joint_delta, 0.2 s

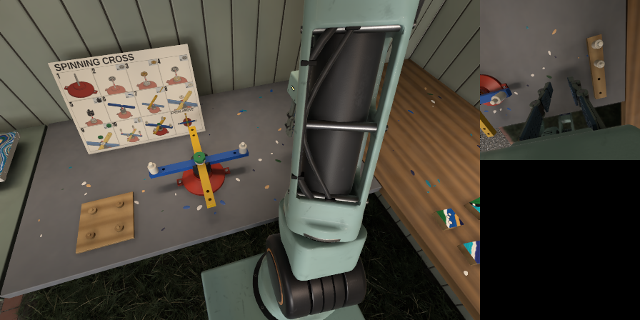R joints 6 20 -25 112 11 50 -37, 417 -191 141, -1 1 -100, 0 -100 -1, 40. Torso joints 370. Base. Camera -10 115 647, 57 -16 -81, -28 -96 0

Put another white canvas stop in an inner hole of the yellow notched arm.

R566544500456518501431500
